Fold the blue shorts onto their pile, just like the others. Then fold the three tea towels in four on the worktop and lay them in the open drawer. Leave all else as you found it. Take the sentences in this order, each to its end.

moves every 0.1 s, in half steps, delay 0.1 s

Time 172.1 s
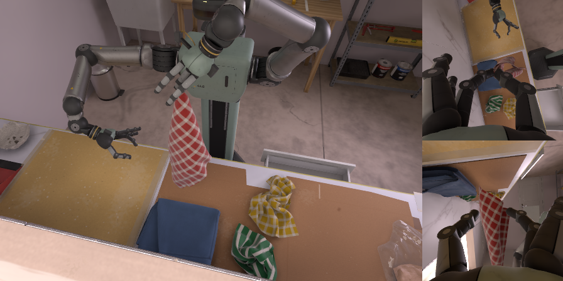C553 R415734414585550481522500598049t500466645i523603629m500533646r477603629e363678506 L479630397444583498547534582000t500511643i523422645m500498646r477422645e579608432

hold
hold
hold
hold
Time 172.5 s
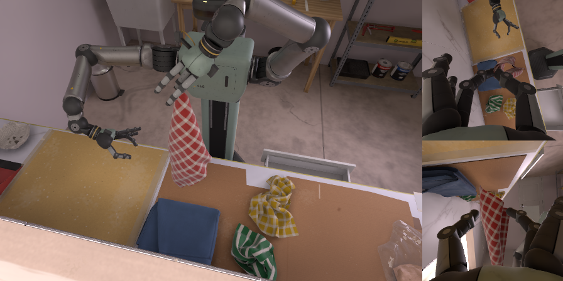C553 R415734414585550481522500598049t500466645i523603629m500533646r477603629e363678506 L479630397444583498547534582000t500511643i523422645m500498646r477422645e579608432

hold
hold
hold
hold
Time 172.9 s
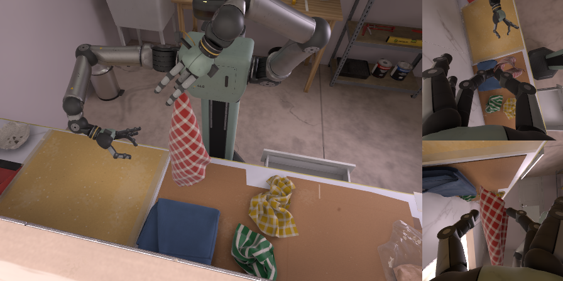C553 R415734414585550481522500598049t500466645i523603629m500533646r477603629e363678506 L479630397444583498547534582000t500511643i523422645m500498646r477422645e579608432

hold
hold
hold
hold
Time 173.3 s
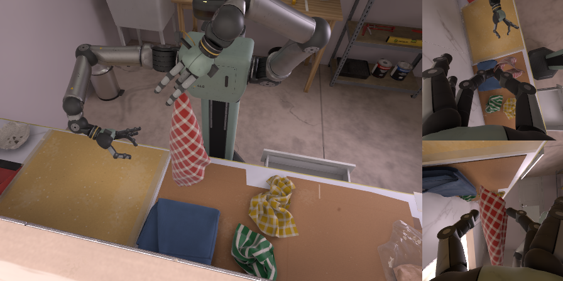C553 R415734414585550481522500598049t500466645i523603629m500533646r477603629e363678506 L479630397444583498547534582000t500511643i523422645m500498646r477422645e579608432

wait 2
L505500503
Re500490494 Le501496498
Re500484492 L502500501e504492493
R502498501e499480490 Le507490488
Re499478490 Le509490483
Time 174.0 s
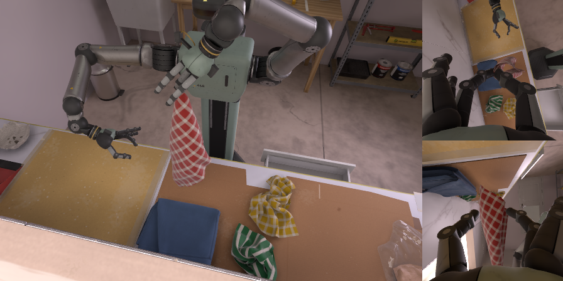C553 R415734414585550481522500598049t500466645i523603629m500533646r477603629e363677505 L479630397444583498547534582000t500511643i523422645m500498646r477422645e580607431

Re499474490 L505500503e511488480
Re500470487 Le513486480
Re500466485 Le513482480
Re500464485 L503500503e513482480
